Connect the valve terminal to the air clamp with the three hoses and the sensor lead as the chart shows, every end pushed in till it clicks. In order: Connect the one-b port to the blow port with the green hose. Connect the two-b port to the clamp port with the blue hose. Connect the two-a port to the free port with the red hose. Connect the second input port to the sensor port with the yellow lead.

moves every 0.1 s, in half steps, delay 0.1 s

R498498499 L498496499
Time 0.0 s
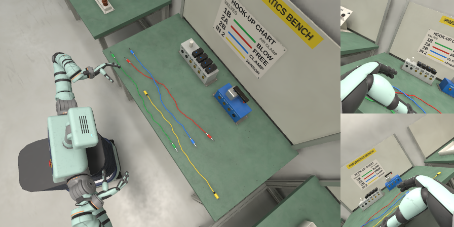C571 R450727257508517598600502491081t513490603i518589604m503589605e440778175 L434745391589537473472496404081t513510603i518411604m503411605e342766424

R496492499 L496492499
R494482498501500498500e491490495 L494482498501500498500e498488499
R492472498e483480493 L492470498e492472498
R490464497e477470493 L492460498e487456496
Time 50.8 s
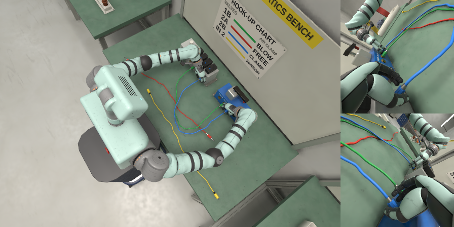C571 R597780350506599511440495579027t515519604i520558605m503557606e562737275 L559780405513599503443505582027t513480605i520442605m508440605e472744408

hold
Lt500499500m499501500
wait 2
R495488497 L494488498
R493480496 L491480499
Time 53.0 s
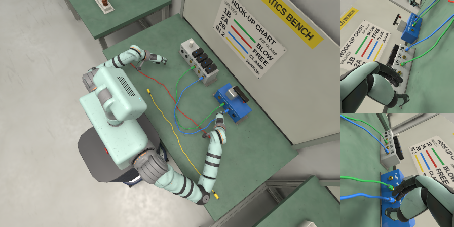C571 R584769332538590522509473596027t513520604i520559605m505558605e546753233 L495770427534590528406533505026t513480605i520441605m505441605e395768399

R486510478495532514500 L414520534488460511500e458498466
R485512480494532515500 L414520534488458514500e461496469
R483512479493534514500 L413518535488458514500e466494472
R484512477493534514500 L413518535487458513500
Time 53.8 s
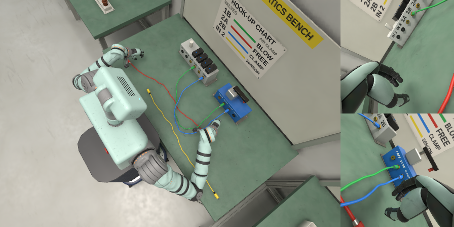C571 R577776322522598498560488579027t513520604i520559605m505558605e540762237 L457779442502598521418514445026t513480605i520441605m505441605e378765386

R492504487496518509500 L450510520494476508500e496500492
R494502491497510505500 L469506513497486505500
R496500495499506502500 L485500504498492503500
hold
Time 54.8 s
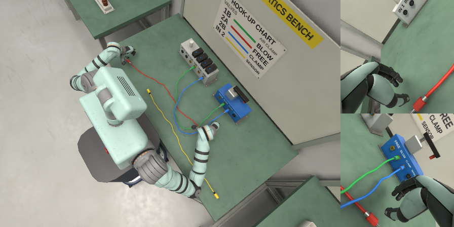C571 R575778319515599493572495570027t513520604i520559605m505558605e539764239 L445781446492599515429505429026t513480605i520441605m505441605e376764384

R499498497
L501496498
hold
hold
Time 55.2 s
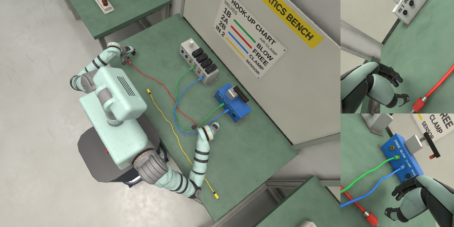C571 R575778319515599493572495570027t513520604i520559605m505558605e539764239 L446781446492599515429505429026t513480605i520441605m505441605e376764384

R491498492500498500500 L495504494
R484502484 L489512488500502500500
R480512479500496500500 L484520482
R480520479 L483526479501502498500
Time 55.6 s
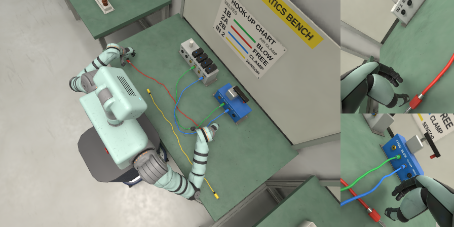C571 R573779317515599493571495570027t513520604i520559605m505558605e538764237 L444784445492599515429505430026t513480605i520441605m505441605e375765382

R488532485 L487526484
R497542493 L492524490500502500500
R500544500 L498520496
R500540500 L498518499
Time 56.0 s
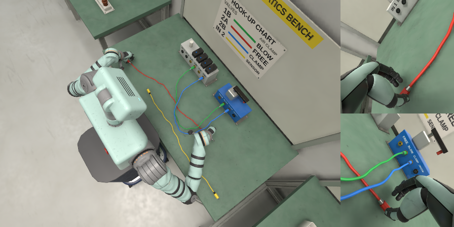C571 R571787315515599493570495571027t513520604i520559605m505558605e533766232 L442790442493599515428506431026t513480605i520441605m505441605e373766375

R498528499 L498512499
R497514498 L498506499
R498504499
hold
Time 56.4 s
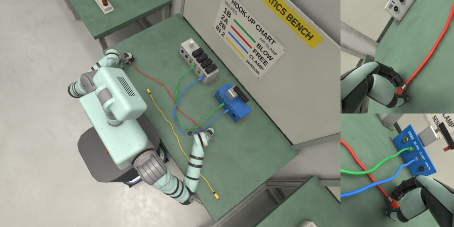C571 R571793315515599493570495571027t513520604i520559605m505558605e531767232 L442793442493599515428506431026t513479605i520441605m505441605e374767374

Lt500501500
Rt499502500i500498500m500497500 Lt500497500i500503500m500502500
Rt500504500i500495500m500495500 Lt500495500i500505500m500505500
Rm500495500 L498498499i500505500
Rt500505500i500495500m500495500 Lt500494500i500505500m500505500
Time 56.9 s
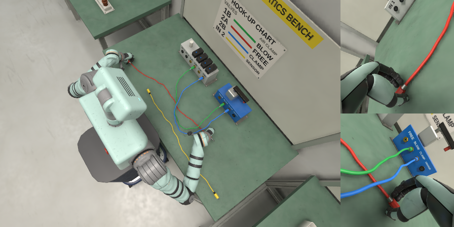C571 R571793315515599493570495571022t513521604i520556605m505555605e531767232 L442793442493599515428505431021t512478605i520444605m505444605e374767374

Rt500504500i500495500m500495500 Lt500494500i500505500m500505500
Rt500504500i500495500m500495500 Lt500494500i500505500m500505500
Rt500504500i500495500m500495500 Lt501494500i500506500m500505500
Rt500505500i500495500 Lt501498499i500506500m500499500
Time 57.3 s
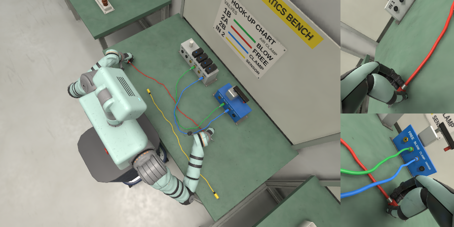C571 R571793315515599493570495571013t513524605i520550605m505550606e531767232 L442793442493599515428505431012t512474605i520450606m505449606e374767374

Rt500500499i500495500m500500499 Lt501496499i500503500m500501500
Rt500505498i499498499m500497498 Lt501489497i499504498m500505498
Rt501512496i498496498m500494497 Lt502481494i498506497m499509496
Rt502516495i498495497m500492497 Lt503477491i498509496m499510495
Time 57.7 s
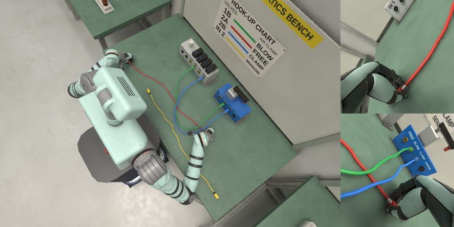C571 R571793315515599493570495571011t512525604i520548606m505549605e531767232 L442793442493599515428505431010t512473605i520452606m506450606e374767374

Rt502515496
Rt501514496
Rt501513496i499494498 Lt502479492
R498492499 L500494500
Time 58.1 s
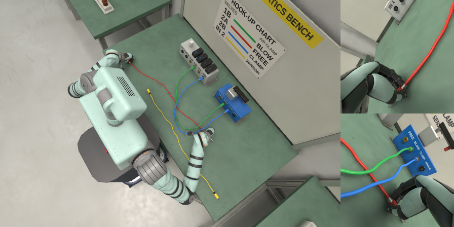C571 R571793315515599493570495571009t513526604i520548605m506548605e531767232 L442793442493599515428505431008t512472605i521452606m505450605e374767374

R498486499 L500486500
R499476502500496500500 L505476496500504500500
R498468506500492500500 L516468491500510500500
R498464513500486500500 L535464485500518500500e507494532
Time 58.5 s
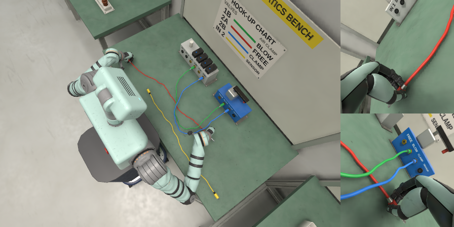C571 R571789316515599493568495573009t513526604i520548605m506548605e532766232 L443790442493599515426505433008t512472605i521452605m505450605e373766375

R499462523500478500500 L552462477498526499500
R500464532500472500500 L568464471498536499500
R500468536501468503500 L583468467500542500500
R499470538501464503500 L588470466498546499500e541492571
